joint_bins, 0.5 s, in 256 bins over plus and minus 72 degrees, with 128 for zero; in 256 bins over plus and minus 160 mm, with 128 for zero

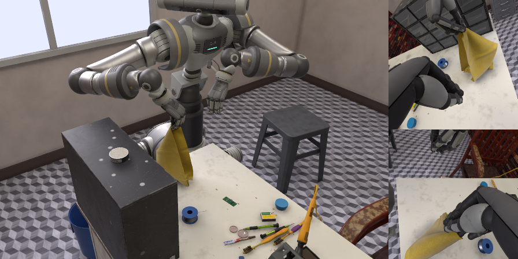R joints -23 71 48 135 100 -80 -10, 381 -309 233, -27 0 -96, 67 72 -19, 0, tips 11 36 106, 17 41 105, 2 43 107, -11 39 102, -24 40 91. L joints 93 11 -79 125 62 -78 50, 390 -145 239, -13 2 -99, -45 89 8, 0, tips 11 -34 105, 18 -40 105, 3 -42 105, -11 -42 102, -23 -44 92. Torso joints 202. Camera 1282 -895 889, -68 51 -54, 60 80 0

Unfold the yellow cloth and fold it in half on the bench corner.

132 127 140 131 140 112 138 0 128 128 128 128 128 128 128 128 128 128 128 128 128 128 128 133 126 135 145 130 104 169 0 128 128 128 128 128 128 128 128 128 128 128 128 128 128 128 128
